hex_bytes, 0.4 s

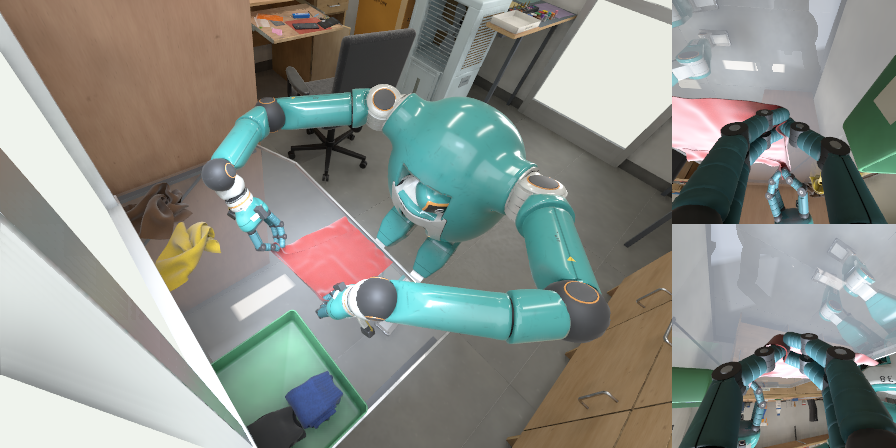R -70 706 476, 54 82 -19, 38 -3 93, 0, tips 0 -6 143, 12 7 146, -12 6 145. L 67 706 320, -27 90 35, -77 1 -64, 0, tips 0 3 145, 12 -2 146, -12 -5 147. Base. Camera 1574, 9 78 62, 99 -12 0

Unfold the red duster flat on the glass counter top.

84281C7BF80381A851C7E80079480F80085F80A80085F80A800800800800800800FFF800800800800800800800800800800800800
